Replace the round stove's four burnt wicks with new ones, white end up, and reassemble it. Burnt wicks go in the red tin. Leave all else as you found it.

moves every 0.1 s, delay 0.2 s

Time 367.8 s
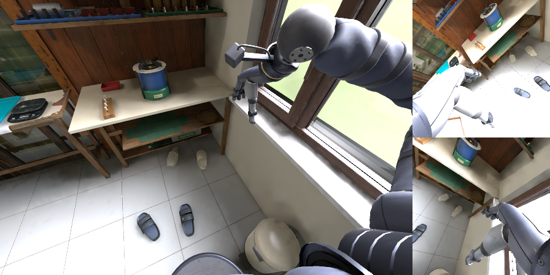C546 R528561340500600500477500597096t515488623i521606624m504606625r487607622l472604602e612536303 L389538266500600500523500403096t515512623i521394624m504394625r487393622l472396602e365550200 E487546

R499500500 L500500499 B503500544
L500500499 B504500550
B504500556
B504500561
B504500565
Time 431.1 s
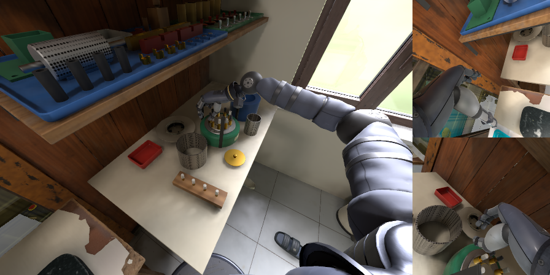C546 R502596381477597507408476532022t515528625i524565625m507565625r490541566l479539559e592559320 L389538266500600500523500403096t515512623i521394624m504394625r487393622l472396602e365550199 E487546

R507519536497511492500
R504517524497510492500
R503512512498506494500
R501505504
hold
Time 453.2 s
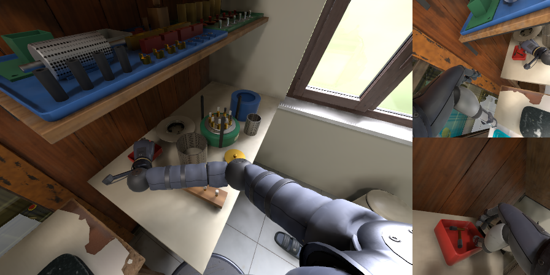C546 R436627352485582556479442579022t515529624i524566626m506565625r490541566l478539560e531599310 L389538266500600500523500403096t515512623i521394624m504394625r487393622l472396602e366550199 E487546

R545490475486499496500e538497511
R546493475486498496500e538500506
R546495475486499496500e536502502
R546497474487500496500e534503500
R546499473488500496500e534503497
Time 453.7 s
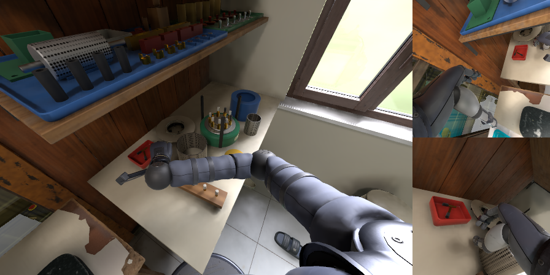C546 R460622338490594534475465590022t515529624i524566626m506565625r490541566l478539560e552597315 L389539266500600500523500403096t515512623i521394624m504394625r487393622l472396602e365550199 E487546

R544501474489501496500e533503496
R541504476490502497500
R535506480491502497500
R523507487492501497500
R512507493494501498500
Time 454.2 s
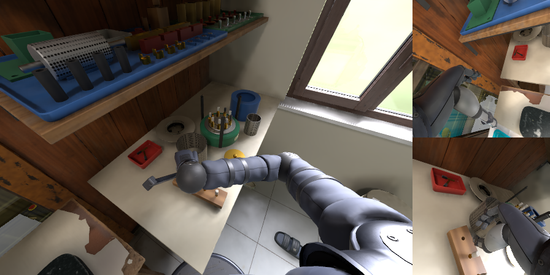C546 R482622325495599516474484595022t515529624i524566626m506565625r490541566l478539560e566599313 L389538266500600500523500403096t515512623i521394624m504394625r487393622l472396602e365550199 E487546

R505505497
hold
R500500500499500500500
hold
hold
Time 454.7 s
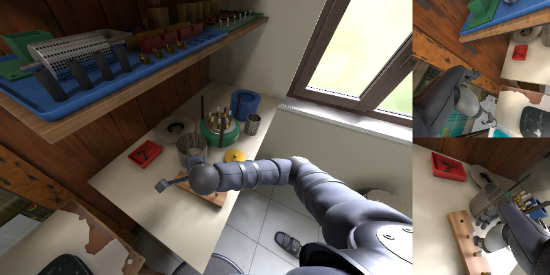C546 R489625321498600507475493597022t515529624i524566626m506565625r490541566l478539560e572600311 L389538266500600500523500403096t515512623i521394624m504394625r487393622l472396602e365550199 E487546

R500507500
R500514500t500503500i499494499m500496500
R501515500t500504500i499493499m500495500
R501513499i500494500m500495500
R501508500t500504500i500496500m500495500
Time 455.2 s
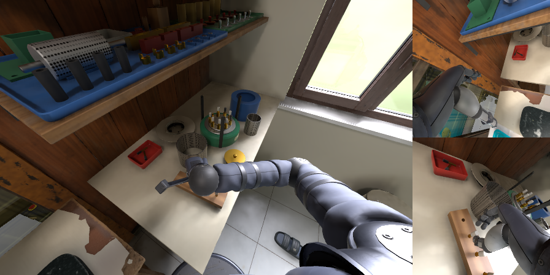C546 R489628321498600506475493597020t515529624i524564626m506564625r490541566l478539560e573601310 L389538266500600500523500403096t515512623i521394624m504394625r487393622l472396602e365550199 E487546

R500503500i500495500m500495500
Rt500503500i500494500m500494500
Rt500504500i500495500m500494500
Rt499500500i500498500m500497500
Rt500506498i499497498m500498498r500500499l501500499
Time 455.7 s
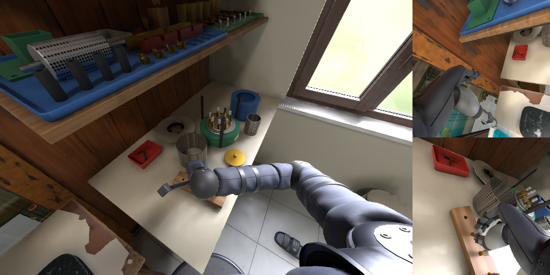C546 R489631321498600506475493597007t515534624i524555626m507555626r490541566l478539560e574603309 L389538266500600500523500403096t515512623i521394624m504394625r487393622l472396602e365550199 E487546

Rt501511496i498495497m499497497r500500497l501500497
hold
R500499500i499494498m499496498r500500497l501500497
R500492500r500500497l501501497
R500483500e496492507
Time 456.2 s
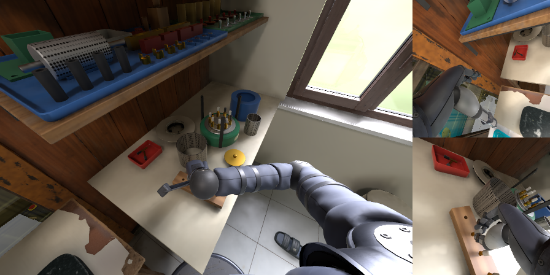C546 R489631320498600506475493597004t515536624i524555625m506554625r490540564l479539557e574603309 L389538266500600500523500403096t515512623i521394624m504394625r487393622l472396602e365550199 E487546

R501475502501498500500i498493498r500500497l500500498e497488510
R502469506502496500500r500500497l500500498e501485511
R506464516503493501500e510479511
R509461527503492501500r500501497l500501498
R511463536503493501500
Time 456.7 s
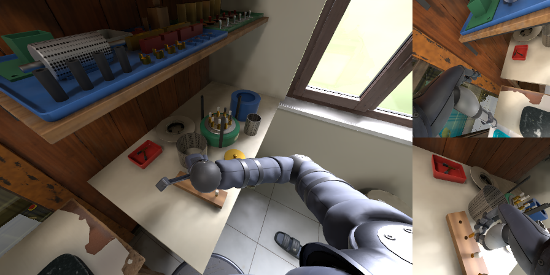C546 R489621322498600508472492596003t515536624i524555626m506553624r491540560l479539554e573598312 L389539266500600500524500403096t515512623i521394624m504394625r487393622l472396602e365550199 E487546

R511466541503495501500
R509471545502498501500r499501499l500501499
R508477548501502501500t502510497i498492497
R508483551501504501500t502511497i498491497r499501499e504485505
R509487553501505500500t502513496i498490496m500496498r500501499l500501500e501485506
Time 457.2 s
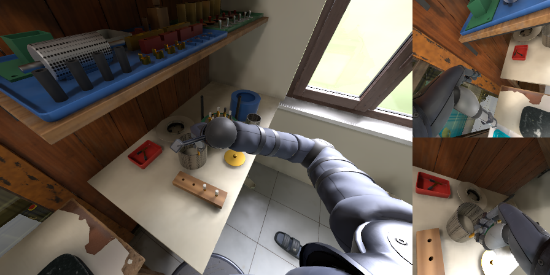C546 R494600345495599513463486592003t515536624i524555626m506553624r490542557l479541551e582584318 L389538266500600500523500403096t515512623i521394624m504394625r487393622l472396602e365550199 E487546

R511491553500505500500e499488505
R511493553499504500500i497490496e497490505
R513494553500503500500e495490505
R513494553500503500500e493490506
R514496552499503500500
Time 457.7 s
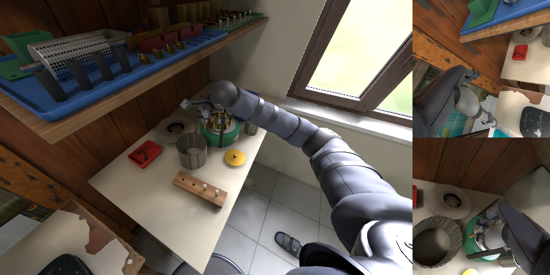C546 R500594374496599512470487595002t514537624i524554626m506553624r490543556l478542551e582577321 L389538266500600500523500403096t515512623i521394624m504394625r487393622l472396602e365550199 E487546

R514498551499502499500
R513501547499502499500
R511504540
R507507527500501500500
R504509515500501500500
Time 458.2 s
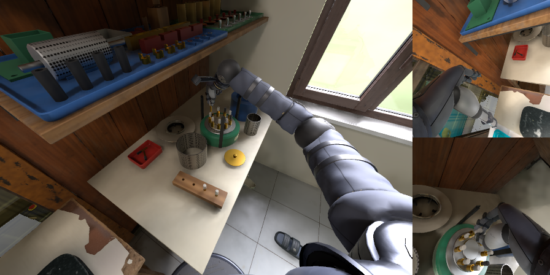C546 R507593399497600510474490596002t514537624i524554626m506553624r490543556l478542551e576572324 L389538266500600500523500403096t515512623i521394624m504394625r487393622l472396602e365550199 E487546

R501506506500501499500
R500503501
hold
hold
R501508500500500501500
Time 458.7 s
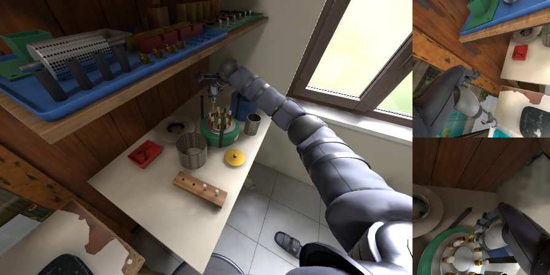C546 R509595408498600509475491596002t514537624i524554626m506553624r490543556l478542551e572571325 L389538266500600500523500403096t515512623i521394624m504394625r487393622l472396602e365550199 E487546

R501516500500500502500
R501518500500500502500
R500515500501500502500t503513496i497489496m500497499
R500513500
R500511500
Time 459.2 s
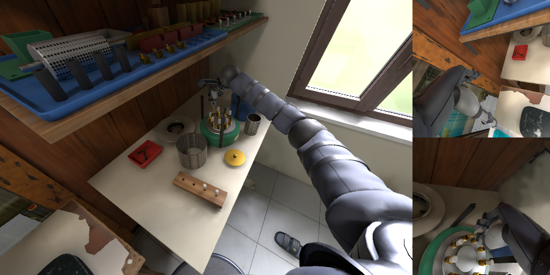C546 R510601408496600509475490596002t514537624i524554626m506553624r490543556l478542551e573574324 L389538266500600500523500403096t515512623i521394624m504394625r487393622l472396602e365550199 E487546

R500512500
R499512500
R500511500
R500510499
hold
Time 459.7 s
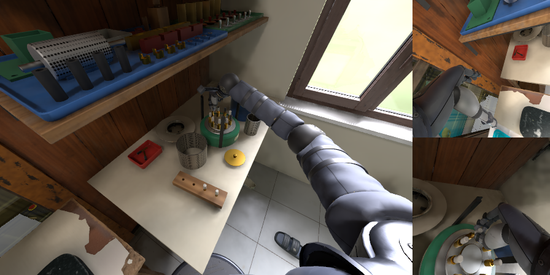C546 R509608408495599510476489596002t515537624i524555626m506553625r490543556l478542551e573578322 L389538266500600500523500403096t515512623i521394624m504394625r487393622l472396602e365550199 E487546

R500501500
hold
hold
R500501500t503509497i498491496m500498499e501496501
Rt501503499i499497499m500499500e501497501
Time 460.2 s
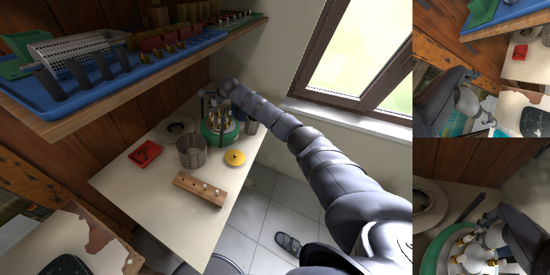C546 R509611408495599510476489596002t515537624i524555626m506553625r490543556l478542551e573579322 L389538266500600500523500403096t515512623i521394624m504394625r487393622l472396602e365550199 E487546

Rt500499500i500501500m500501500
Rt500498500i500502500m500502500
Rt500497500i500503500m500504500
R501500500t500496500i500504500m500505500
R501493500t500492500i499510499m500511500r500500503l501498502
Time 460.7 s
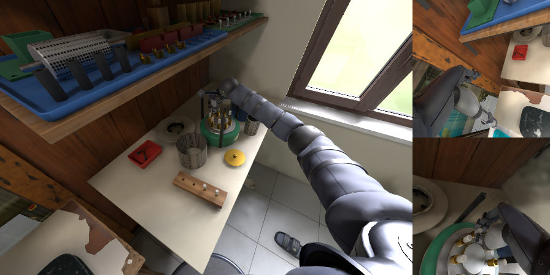C546 R509611408495599510476489596006t515535624i524557626m505554625r490543556l478542551e574578322 L389538266500600500523500403096t515512623i521394624m504394625r487393622l472396602e365550199 E487546

R500486500t500495500i500508499m500508500r500499504l500499503
R501485500i500505499r500498507l501498505
R503487501499501500500i500501500m501502500r500499504l500499503
R512488503499503499500i500499500r500501503l501498503
R520491506499504499500r500500502l500499503
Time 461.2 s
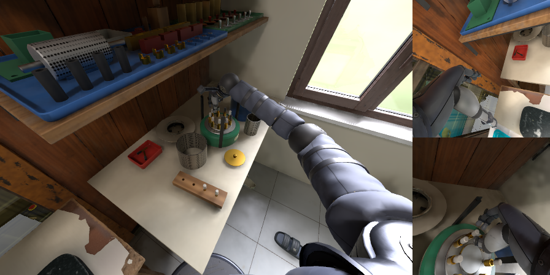C546 R510607408495599510476489596023t514528624i524566625m506565625r490541560l478540554e574577323 L389538266500600500523500403096t515512623i521394624m504394625r487393622l472396602e365550199 E487546

R528495507499506499500
R531499506498508498500r500500502
R524503504499506498500r500500502l500500501
R516504502500503499500r500499501
R507503500r500499501
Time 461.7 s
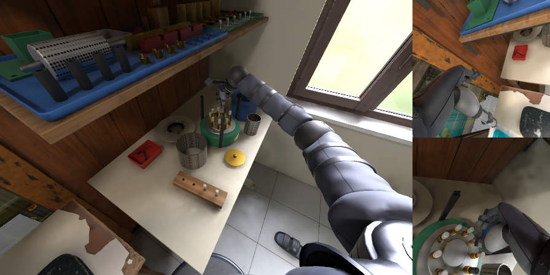C546 R523603411498600507486493599023t514528624i524565625m506566625r490541565l478539559e578574323 L389538266500600500523500403096t515512623i521394624m504394625r487393622l472396602e365550199 E487546

R502501500
hold
hold
R500507500
R500514499t501503500i500497500m500497500
R499516499499501500500t501504500i500496500m500496500
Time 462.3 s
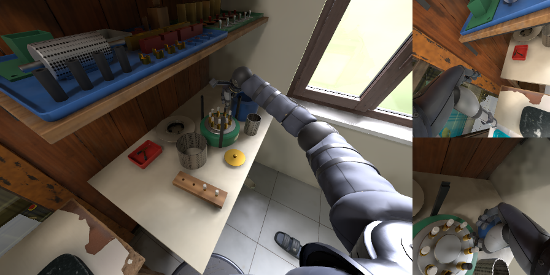C546 R526604411499600507487493599023t514528624i524565625m506566625r490540566l478539559e579575322 L389538266500600500523500403096t515512623i521394624m504394625r487393622l472396602e365550199 E487546

R499513500i500496500m500496500
R500508500t500503500i500496500m500496500
Rt500503500i500496500m500496500
Ri500495500m500496500
Rt500503500i500495500m500496500
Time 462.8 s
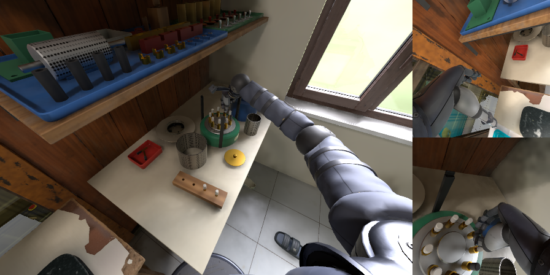C546 R526611411499600506488494599014t515532624i524561625m506561625r490540566l478539559e579577321 L389538266500600500523500403096t515512623i521394624m504394625r487393622l472396602e365550199 E487546

Rt500503500i500495500m500496500
Rt500501500i500495500m500495500
Rt500502500i499499500m500499500
Rt500508497i499497498m499498498r500500498l501501499
R500499500t501514495i498496497m499496497r500500497l501501497
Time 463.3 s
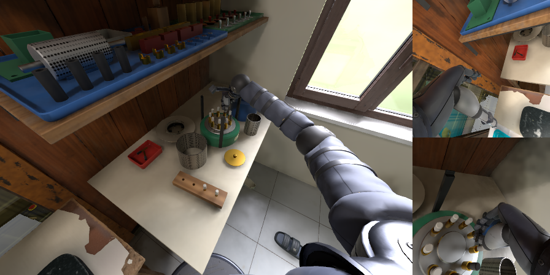C546 R526611411499600507488493599006t515534624i524554626m507555626r490540566l478539559e579578321 L389538266500600500523500403096t515512623i521394624m504394625r487393622l472396602e365550199 E487546

R500492500t502514495i499494497m499495497
R499484500m500494497r500500497l501500497e502490502
R499481499501499500500t501511497m500493497r500500497
R498481498i498494498l500500498
R493483492501498500500r500500497l500500498
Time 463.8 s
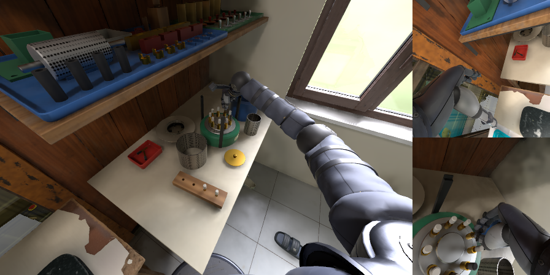C546 R525606411499600507488493599003t516537623i524554625m506556625r490540562l479540556e580574322 L389538266500600500523500403096t515512623i521394624m504394625r487393622l472396602e365550199 E487546

R485483484501497500500
R475482475502497500500t501511496r500501497l500501498
R466481469504497501500
R460485466506497501500
R458489467507498501500r499501498l500501499
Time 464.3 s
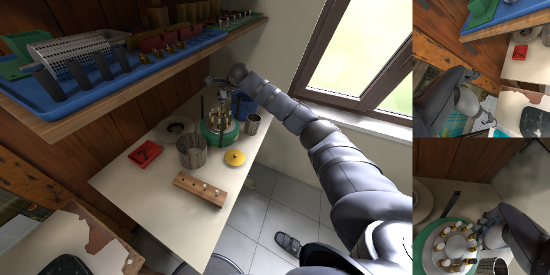C546 R519597404499600509484490598003t515537624i523554625m506556625r491540559l479540553e580573322 L389538266500600500523500403096t515512623i521394624m504394625r487393622l472396602e365550199 E487546

R456496469508499502500e486506502
R454502470509499502500
R453508471510500502500t500511496r500502499l500501499
R453512473511500502500
R453515475512500502500
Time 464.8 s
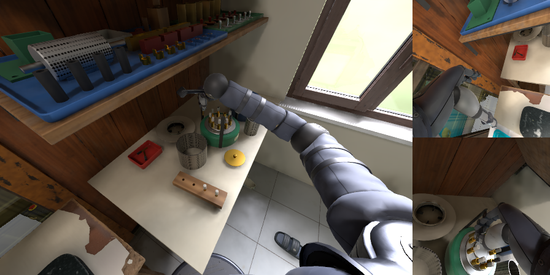C546 R495593387496597524481475595003t515537624i523554625m506556625r490542556l478541551e574577323 L389539266500600500523500403096t515512623i521394624m504394625r487393622l472396602e365551199 E487546

R452517476512501503500e467517497
R453520477511501503500e464515496
R453521479511500502500e462516493
R453522480510500502500e461516490
R453523480509499502500e460513488
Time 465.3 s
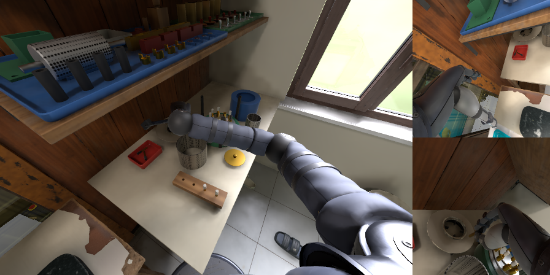C546 R468601374492589545484454588003t515537623i523554625m506556625r490543556l478542551e556587321 L389538266500600500523500403096t515512623i521394624m504394625r487393622l472396602e365550199 E487546

R454523480508498501500e460511486
R454523481507498501500e460508485
R456525483506498501500e461500488
R460525486504497501500e465498488
R472522490503497501500e477501489
